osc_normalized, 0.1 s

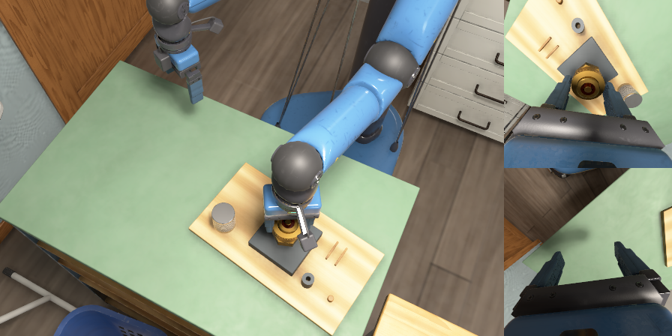R 544 -39 121, 0 0 -100, 0 100 0, 94. L 561 356 111, 0 0 -100, 83 -55 0, 60. Camera 813 594 957, -28 -39 -88, -81 59 0

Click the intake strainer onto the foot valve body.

[0.000, 0.000, 0.000, 0.000, 0.000, 0.000, -1.00, 0.029, -0.038, 0.049, -0.001, 0.000, 0.056, -0.28]
